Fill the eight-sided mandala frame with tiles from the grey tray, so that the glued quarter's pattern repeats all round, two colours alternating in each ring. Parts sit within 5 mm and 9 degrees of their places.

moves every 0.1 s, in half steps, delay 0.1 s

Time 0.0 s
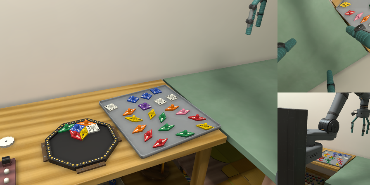C530 R602552442500600500409500459128e608468384

hold
B500505500
B500517500
B500533500
B500546499
B500552499
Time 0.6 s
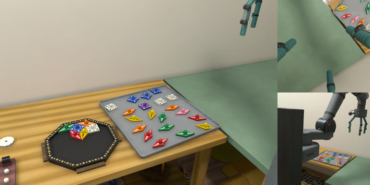C530 R591552437500600500409500460128e597468379

B500551499
B500542500
B500527500
B500511500
hold
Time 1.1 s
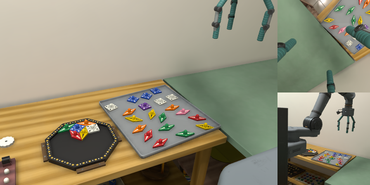C530 R572552428501600500409501460128e580468371

hold
hold
hold
hold
hold
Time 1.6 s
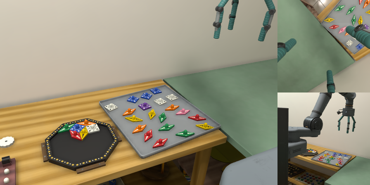C530 R574552429500600500409500460128e580468371

hold
hold
hold
hold
R500510500e500510500
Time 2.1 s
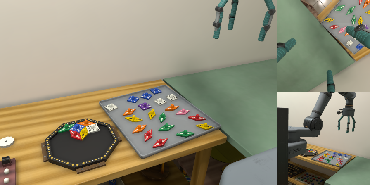C530 R574552429500600500409500460128e580468371

R500526500e500524500
R500540500e500536500
R500550500e499542502
R500550500e499544502
R500544500e500542500
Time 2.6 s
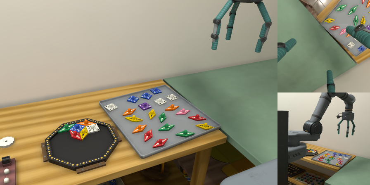C530 R574563429500600500409500460128e580478372

R500540500e500540500
R500538500e501540498
R500534500e501540498
R502522501e501534498
hold
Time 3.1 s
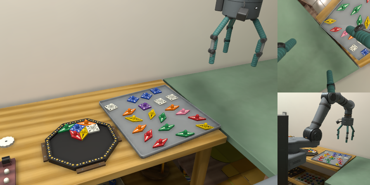C530 R574572429500600500409500460128e580488371

R500500500
hold
hold
hold
R498502499500502500460
R498506499500506500460
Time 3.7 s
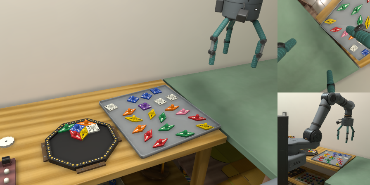C530 R574572429500600500408500460128e580488371

R497514498500512500460
R493524496500520500460
R490532494500530500460
R488536493500534500460
R488540493500536500460
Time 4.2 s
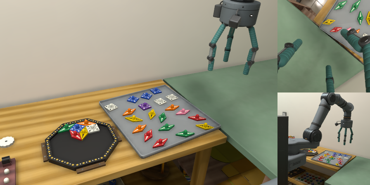C530 R572578428500600500402500478096e578489372

R486540492500536500460
R488540493500538500460
R488540493502538501460
R486540492502536501460
R486538492500536500467
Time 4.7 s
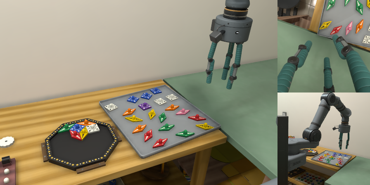C530 R569590426500600500401500513051e575489374

R488538493500538500500
R488540493500538500500
R488540493500536500500
R488540493500536500500
R486542492500536500500
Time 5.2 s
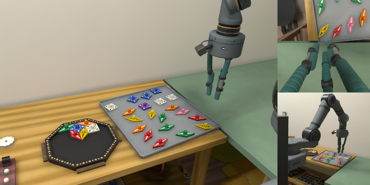C530 R565601424500600499412500547022e572492378

R488544493500536500500
R490544494502532501500
R491540495502524501500
R496530495500516500500
R498522499501508498500
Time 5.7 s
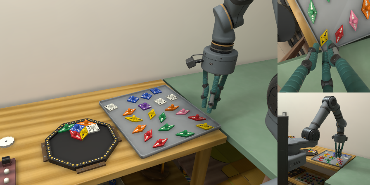C530 R562612422500600500429500570022e568495383

R498514499
R500508500500500500500
R500504500
hold
R500500500
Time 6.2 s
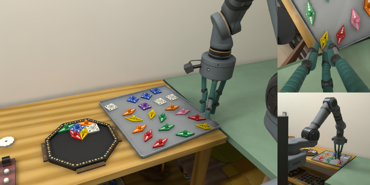C530 R562615422500600500430500572022e568496384

hold
hold
R502506501
R502514501500502500500
R502526501500504500500
R501536503500506500500
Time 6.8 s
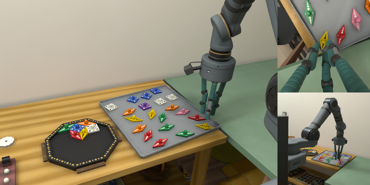C530 R562618422500600500431500573022e568498386

R501530503500506500500
R502518501
R500508500
R500502500
hold
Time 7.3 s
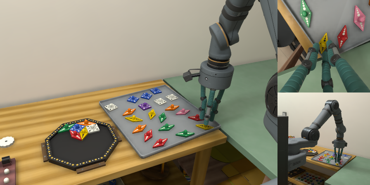C530 R563623422500600500433500574022e567500389

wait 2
R500512500
R500522500
R502520501
R500512500500500500486
R500506500
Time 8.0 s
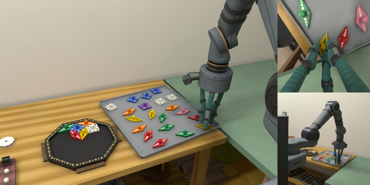C530 R563627422500600499433500574022e567503392

hold
R500502500
hold
hold
R500500500500500500497
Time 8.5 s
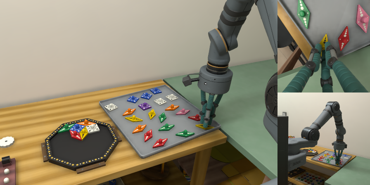C530 R563627422500600500433500574011e567503392

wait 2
R501494498
R500484500
R494474499
R485468498
R463468491500498500500
